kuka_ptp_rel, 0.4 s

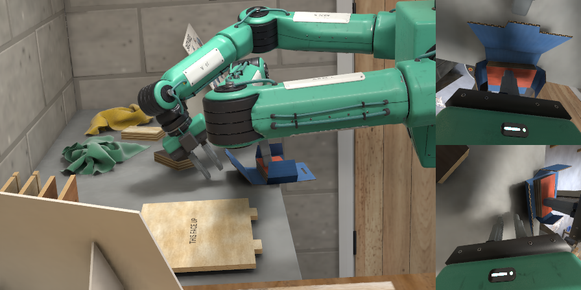R joints 95 12 -109 72 -57 97 -45, 564 -42 31, -52 -11 -85, -83 -17 53, 24. L joints 86 11 -91 103 95 -87 103, 438 -72 39, -16 -4 -99, 20 -98 1, 0. Torso joints 520. Base. Camera 322 1517 582, 14 -94 -30, -99 -12 -6

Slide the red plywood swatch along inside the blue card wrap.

R: PTP_REL {A1 0.21, A2 0.29, A3 0.03, A4 0.92, A5 -0.04, A6 -0.32, A7 0.56}
L: PTP_REL {A1 1.97, A2 0.13, A3 2.15, A4 0.99, A5 1.56, A6 -1.48, A7 0.68}
L: GRIP(5.0)
